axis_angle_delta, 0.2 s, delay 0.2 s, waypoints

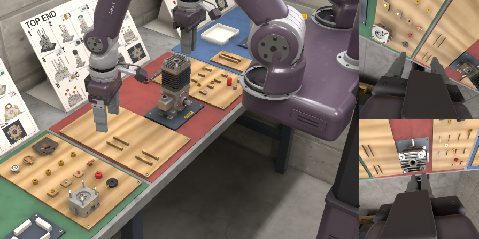R 411 -17 1093, 0 -1 -100, 9 -100 1, 15. L 422 318 1034, 0 0 -100, 34 -94 0, 68. Base. Camera -291 1036 1771, 46 -66 -59, -82 -58 2

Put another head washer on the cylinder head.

right position: 1.0 4.1 -1.6; rotation: 0.95 0.32 0.01 0.8; gripper: 0.8
left position: 0.0 -0.1 0.0; rotation: 0.03 1.00 0.04 0.4
base: 0.0 0.0 0.0
